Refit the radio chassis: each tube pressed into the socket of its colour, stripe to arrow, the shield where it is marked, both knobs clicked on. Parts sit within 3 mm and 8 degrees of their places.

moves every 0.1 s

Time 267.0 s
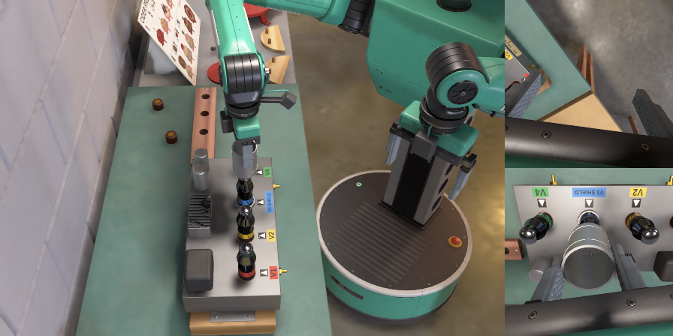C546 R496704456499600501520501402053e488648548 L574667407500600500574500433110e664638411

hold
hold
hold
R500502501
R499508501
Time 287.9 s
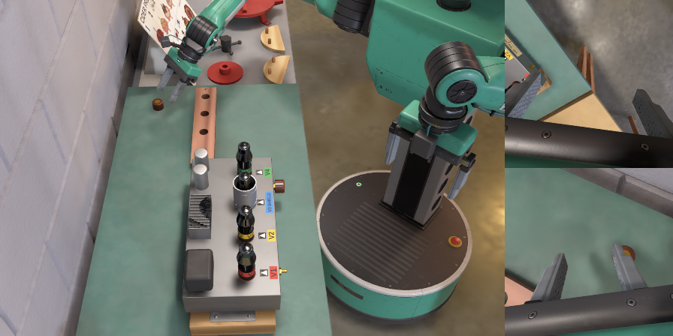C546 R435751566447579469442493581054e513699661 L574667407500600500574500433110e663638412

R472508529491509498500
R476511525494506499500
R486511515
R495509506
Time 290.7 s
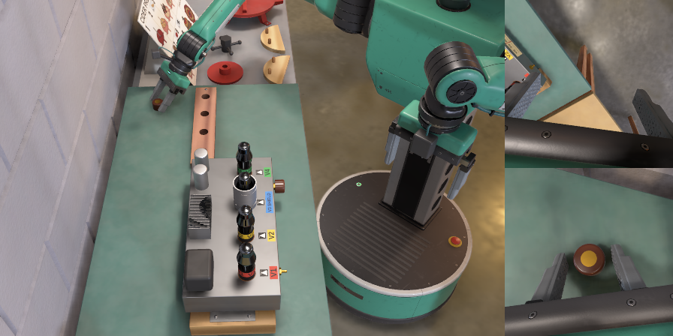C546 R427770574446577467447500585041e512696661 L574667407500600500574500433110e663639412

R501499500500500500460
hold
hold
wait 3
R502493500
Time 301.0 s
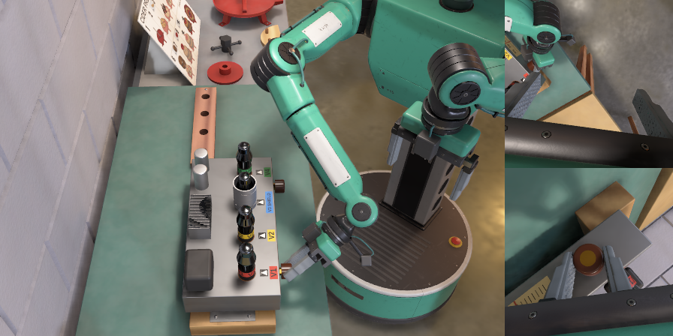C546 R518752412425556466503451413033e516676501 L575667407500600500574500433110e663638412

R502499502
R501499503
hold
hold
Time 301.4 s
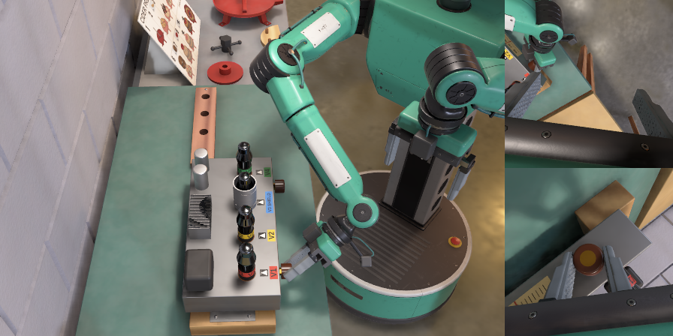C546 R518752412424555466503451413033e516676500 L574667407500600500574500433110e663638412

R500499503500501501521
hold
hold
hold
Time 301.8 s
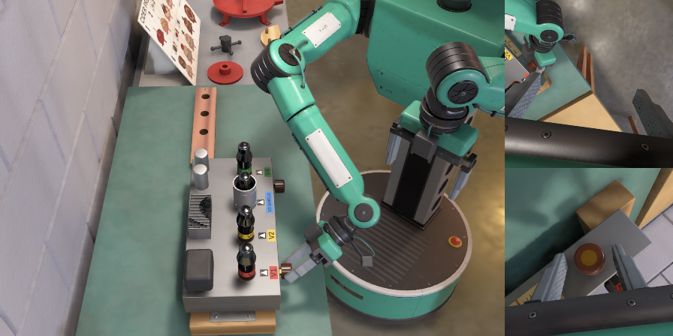C546 R518752412423555466503451413054e517676500 L574667407500600500574500433110e664638412

R501499501500501500500
R506499502
R513496502
R521485502
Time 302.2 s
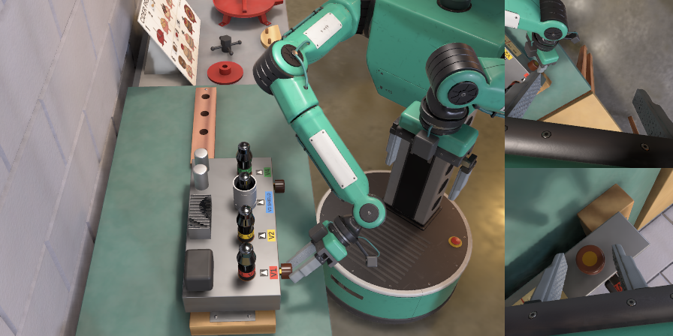C546 R522751413423555467502451413054e518676499 L574667407500600500574500433110e664638412

R525472501
R523460501
R517453502
R511454502
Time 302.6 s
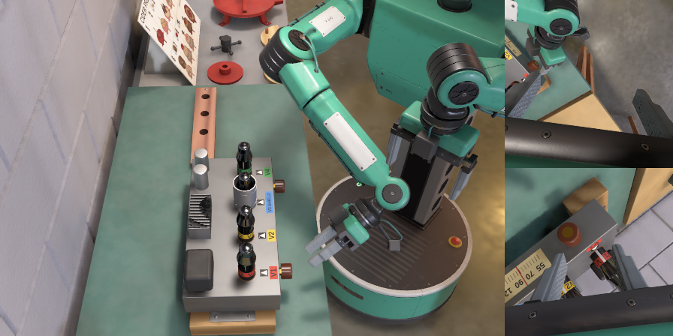C546 R530734412423555467502450413054e521668498 L574667407500600500574500433110e664638412

R507462502
R504474501
R502484501
R500492501
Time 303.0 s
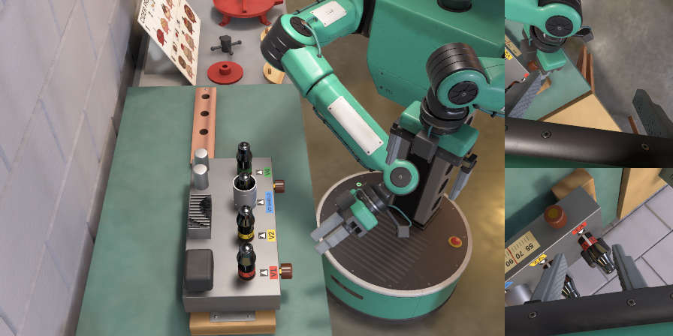C546 R532725413423555467502451413054e522661500 L574667407500600500574500433110e664638412

hold
hold
hold
hold
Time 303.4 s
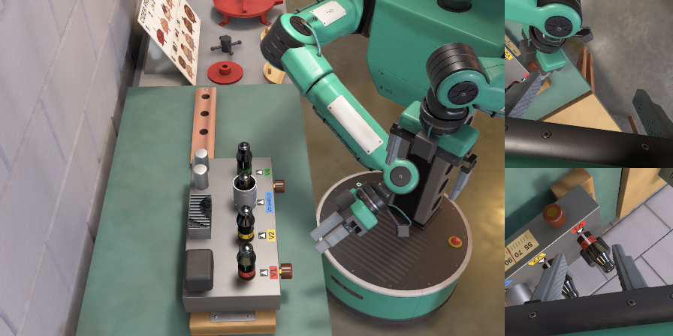C546 R532724412423555467502451413054e522661500 L574667407500600500574500433110e664638412

hold
hold
hold
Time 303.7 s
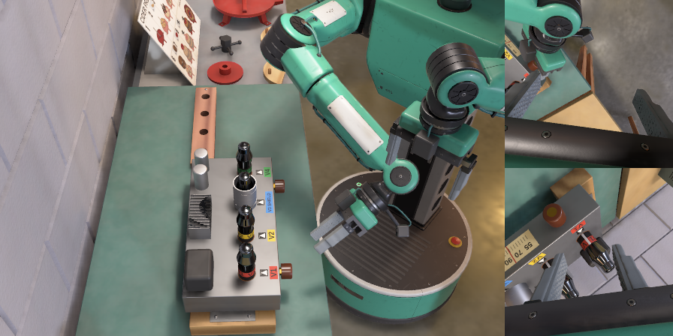C546 R532725412423555467502451413054e522661500 L574667407500600500574500433110e664638412

hold
hold
hold
hold
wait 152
done
